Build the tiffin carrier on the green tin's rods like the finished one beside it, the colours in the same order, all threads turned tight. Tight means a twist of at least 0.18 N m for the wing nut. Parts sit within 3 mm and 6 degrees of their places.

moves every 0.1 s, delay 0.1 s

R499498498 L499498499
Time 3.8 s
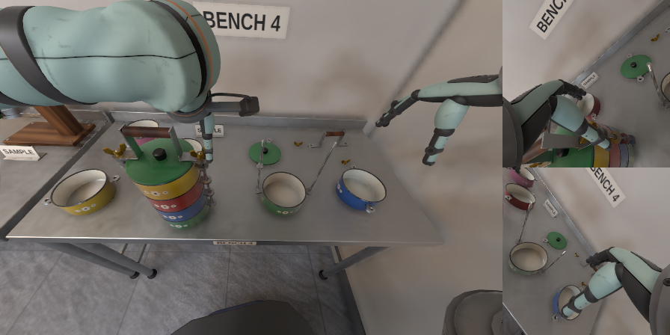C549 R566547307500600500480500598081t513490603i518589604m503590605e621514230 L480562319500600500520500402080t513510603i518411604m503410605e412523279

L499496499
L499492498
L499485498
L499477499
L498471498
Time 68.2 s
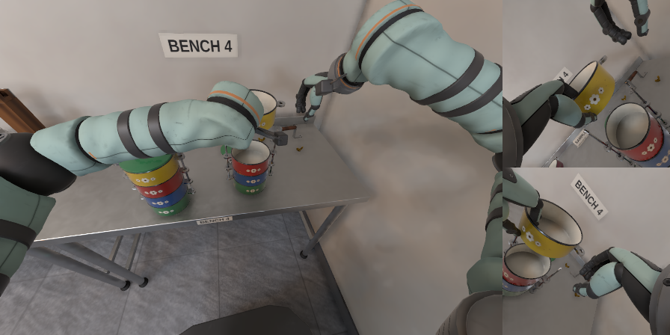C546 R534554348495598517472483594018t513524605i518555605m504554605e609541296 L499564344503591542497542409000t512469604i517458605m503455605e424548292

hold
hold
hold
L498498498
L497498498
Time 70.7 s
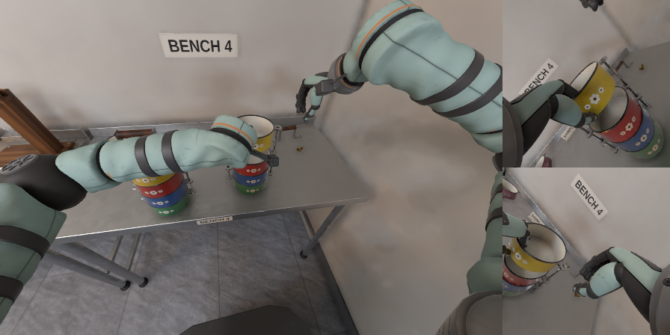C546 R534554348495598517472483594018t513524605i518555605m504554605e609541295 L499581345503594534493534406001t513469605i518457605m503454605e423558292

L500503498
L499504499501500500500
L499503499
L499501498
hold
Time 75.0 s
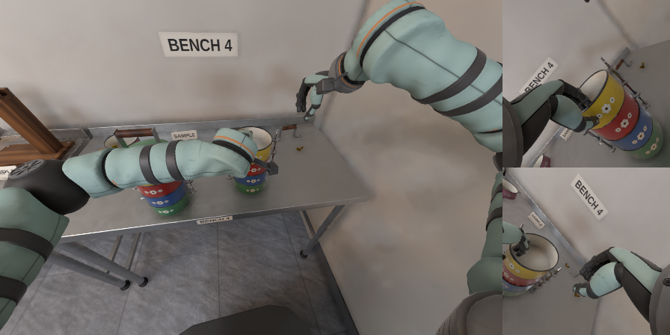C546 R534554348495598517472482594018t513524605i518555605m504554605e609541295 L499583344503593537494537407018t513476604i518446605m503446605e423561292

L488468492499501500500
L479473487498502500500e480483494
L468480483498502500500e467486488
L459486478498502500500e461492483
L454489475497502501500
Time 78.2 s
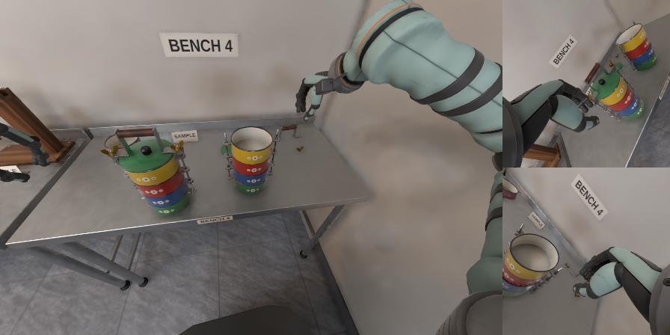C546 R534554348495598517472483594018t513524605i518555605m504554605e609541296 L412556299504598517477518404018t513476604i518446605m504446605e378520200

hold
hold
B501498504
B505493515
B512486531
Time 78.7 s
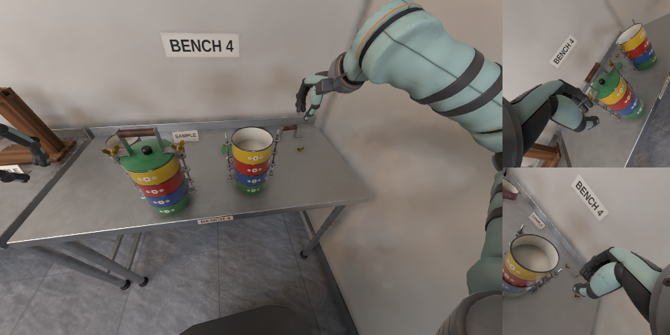C545 R534554349495598517472482594018t513524605i518555605m504554605e610542296 L412556299504598517477518404018t513476604i518446605m504446605e378520201

B518479546
B522474557
B525471565
B527470567
B526471566
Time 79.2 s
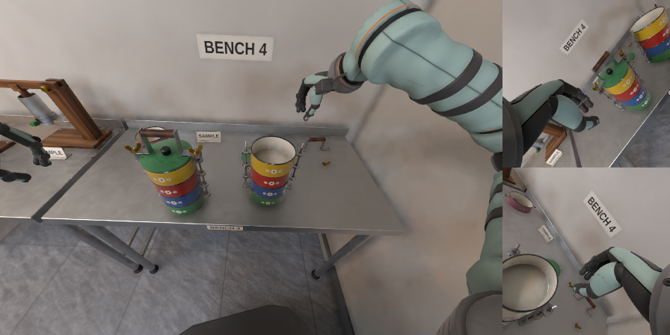C546 R534554349495598517472483594018t513524605i518555605m504554605e609542292 L412556299504598517477518404018t513476604i518446605m504446605e376520202

B523474560
B519478550
B514483537
B508490521
hold
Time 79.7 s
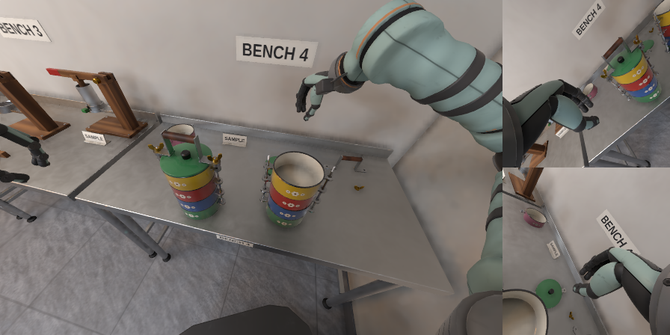C546 R534554348495598516472483594018t513524605i518555605m504554605e609541294 L412556298504598517477518404018t513476604i518446605m504446605e377520200

hold
hold
hold
hold
hold
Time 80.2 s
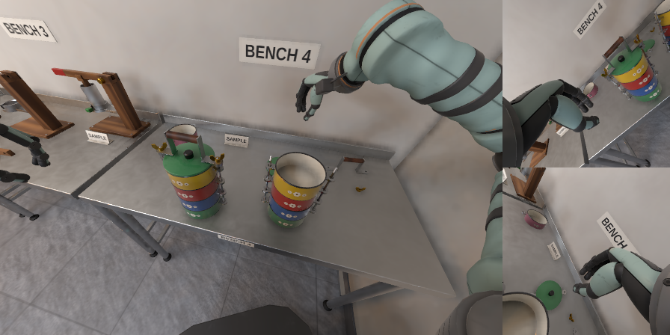C545 R534554349495598517472482594018t513524605i518555605m504554605e610541297 L412556299504598517477518404018t513476604i518446605m504446605e378520201

hold
hold
hold
hold
R501503502500498500500
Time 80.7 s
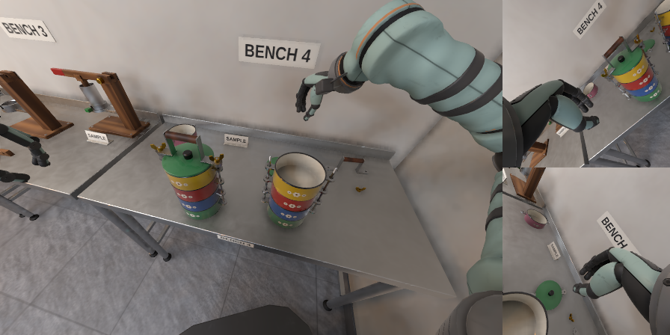C546 R534554348495598517472482594018t513524605i518555605m504554605e609541296 L412556299504598517477518404018t513476604i518446605m504446605e378520200

R501509506499496500500t500498499i500502500m500503500
R501517511498492499500t500493499i500508500m500508500
R502525516498489499500t500490500i500510500m500510500
R502532521497486499500t500492500
R502536524497484498500
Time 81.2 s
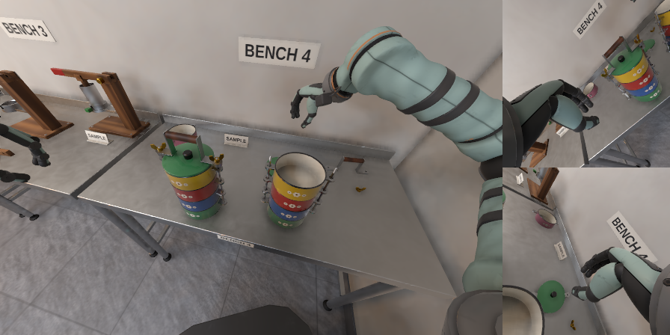C546 R535563355494599513458486590032t513517604i518562605m504562605e610547297 L412556299504598517477518404018t513476604i518446605m504446605e378520200

R502539525497483498500
R502539525497483498500
R502539525498483497500
R502539525498483497500
R501540524498484497500
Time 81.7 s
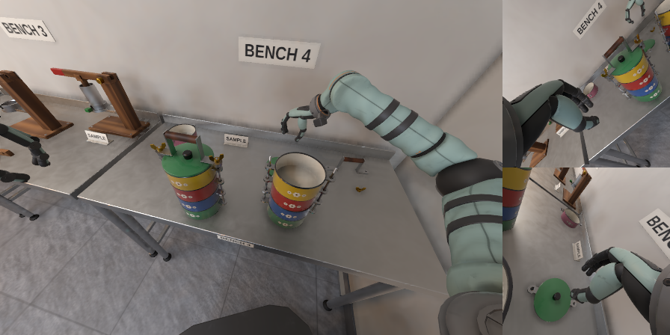C546 R536586369496600504431494572038t513514604i518565605m504564605e605562301 L412556299504598517477518404018t513476604i518446605m504446605e378520200

R501541522499485497500
R501543518499487497500
R501543514499489497500
R501538509500493498500
R501532504501496499500
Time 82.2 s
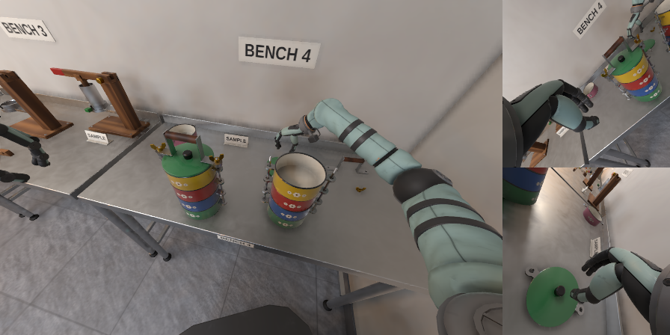C546 R536609379499600499415500553038t513514604i518565605m504564605e594575306 L412556299504598517477518404018t513476604i518446605m504446605e378520200

R501522501
R501512500
R500505499
R500500499500500500500
R500498499
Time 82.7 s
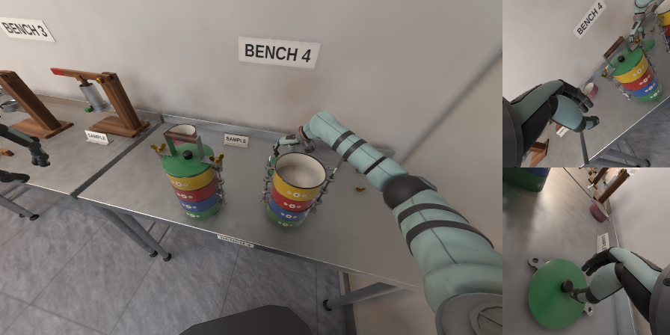C546 R536619380500600500414500551038t513514604i518565605m504564605e591580306 L412556299504598517477518404018t513476604i518446605m504446605e378520200

hold
R500499499
R501502499
R501507499
R500513498
R500517498t500503500i500498500m500498500
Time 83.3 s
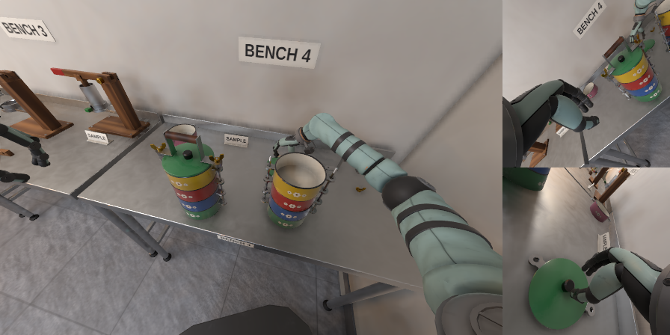C546 R537621380500600500414500551038t513514604i518565605m504564605e591581306 L412556299504598517477518404018t513476604i518446605m504446605e378520200

R500517499t500505500i500495500m500495500
R500515499t500505500
R500509499t500504500i500495500m500495500
R500504499t500504500i500496500m500495500
Ri500496500m500495500
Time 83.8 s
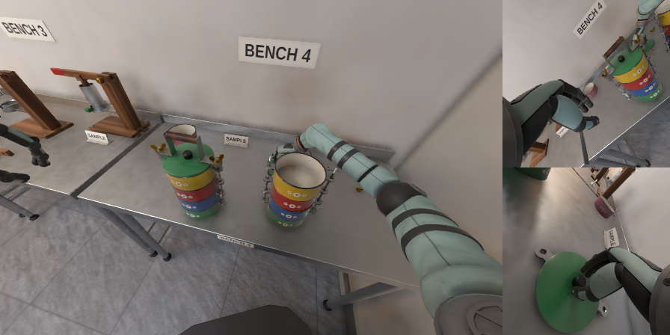C546 R536629380500600500414500551028t513519604i518560605m504560605e589585305 L412556299504598517477518404018t513476604i518446605m504446605e378520200

R501499499t500504500i500496500m500495500
Rt500499500i500495500m500495500
Ri500495500m500495500
Ri500495500m499500500
Ri500495500
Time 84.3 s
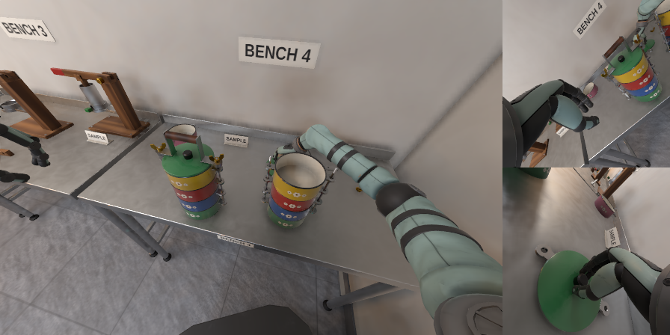C546 R536630380500600500414500551020t513520604i518554605m504553605e589585305 L412556299504598517477518404018t513476604i518446605m504446605e378520200

Rt500503500i500499500m500499500
Rt501508499i500498499m500497499
R500498499
R500495499i500496499m500497500
R500489499t500507498i500495498m500497499
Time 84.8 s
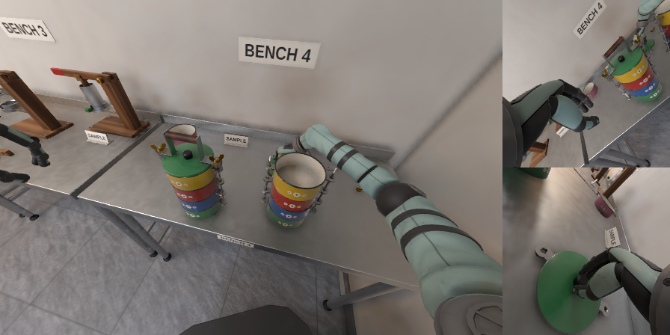C546 R536630380500600500414500551018t513521605i518552605m503552605e589585305 L412556299504598517477518404018t513476604i518446605m504446605e378520200

R500481498t500508498i500494498m500496499
R500473498t500509498i499494498
R501463497500501500500t500510498
R500457496500502500500t501511497i499493498m501496498
R500453495500504500500t501512497i500492498m501495498
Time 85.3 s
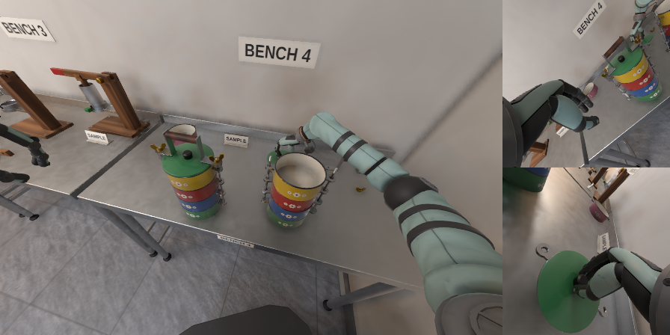C546 R536616379500600500415500552017t513522604i517552605m503551605e592580305 L412556299504598517477518404018t513476604i518446605m504446605e378520200

R500452492499505500500
R500451489500507500500t501512497
R500450486500509500500
R500451483500510500500i499492497
R500452481500512501500
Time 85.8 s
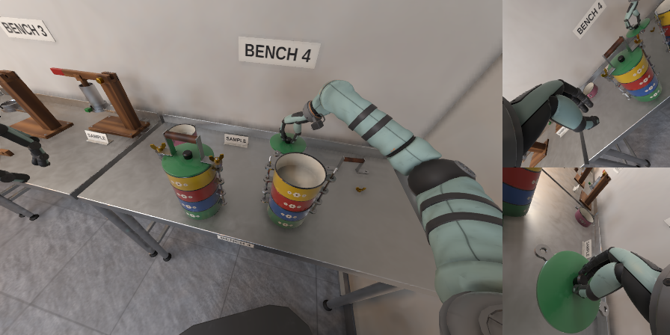C546 R536591374500600500423500563017t513522604i518551605m504551605e598567305 L412556299504598517477518404018t513476604i518446605m504446605e378520200

R499454480499513501500
R499458479499514500500
R499464477500515500500
R499471476500516500500
R499479475499517500500
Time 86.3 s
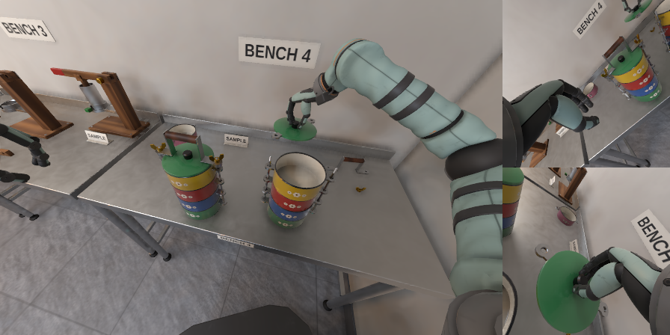C546 R536569363500600501442500581017t513522604i518551605m504551605e604553302 L412556299504598517477518404018t513476604i518446605m504446605e378520200

R499485474499517501500
R499489474500517501500
R499492474500518500500
R499493474499518500500
R499493473499518500500
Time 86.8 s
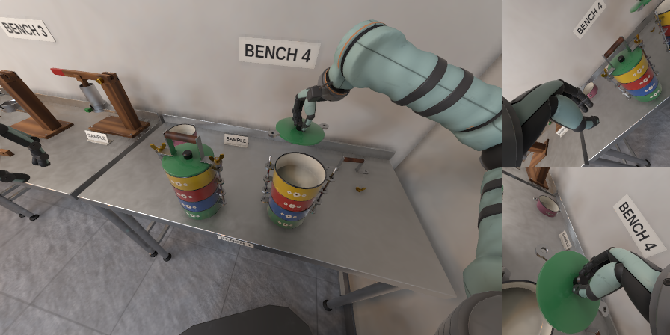C546 R535564351500600501469499595017t513522604i518551605m504551605e607542298 L412556299504598517477518404018t513476604i518446605m504446605e378520200

R499494473500518500500
R499495474500518500500
R499497474499517500500
R499499474499517500500
R500502477500516500500
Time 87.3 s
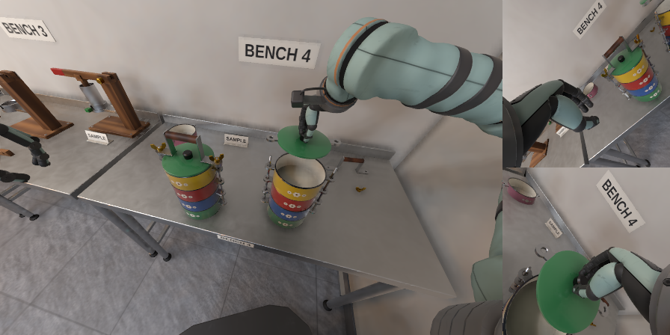C546 R534562335500600500505500600017t513522604i518551605m504551605e606533297 L412556299504598517477518404018t513476604i518446605m504446605e378520200

R500503481500513500500
R500503486499509501500
R500502491499506501500
R501501495500503500500
R501499498
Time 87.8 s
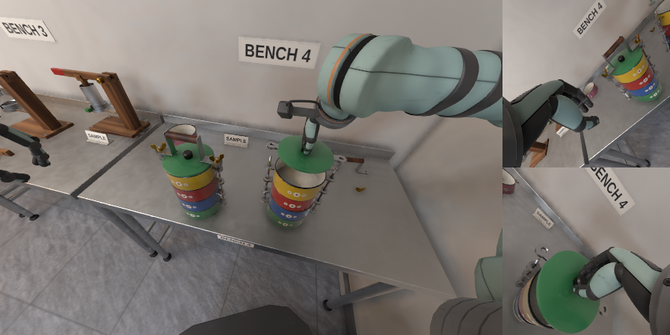C546 R534564328500600500524500597017t513522604i518551605m504551605e603527297 L412556299504598517477518404018t513476604i518446605m504446605e378520200

hold
hold
R500501499499500499500
R500505500
R500508500500500498500
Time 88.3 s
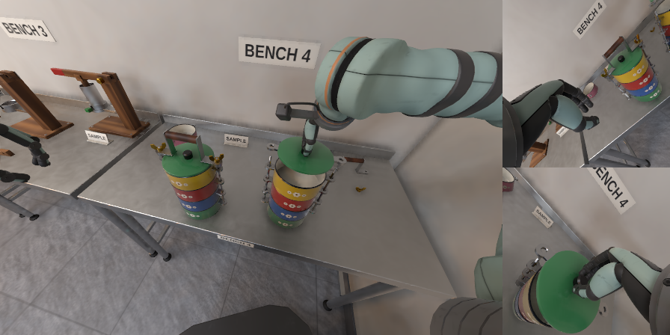C546 R534565328501600500524500597017t513522604i518551605m504551605e603526297 L412556299504598517477518404018t513476604i518446605m504446605e378520200

R501509500500500498500
R501508500
R501505499500500499500
R501502499
hold
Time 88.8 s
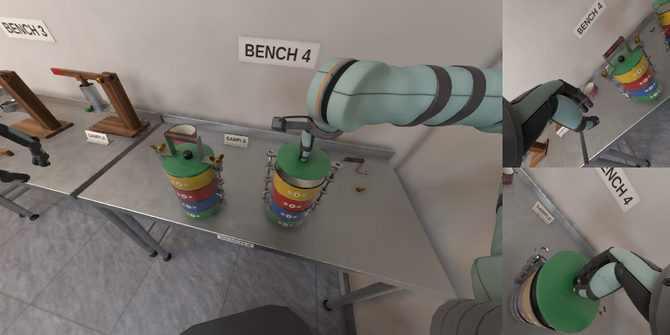C546 R534570328504600499524500597017t513522604i518551605m504551605e602528298 L412556299504598517477518404018t513476604i518446605m504446605e378520200

hold
hold
hold
R501500498
R501502498
R501503499
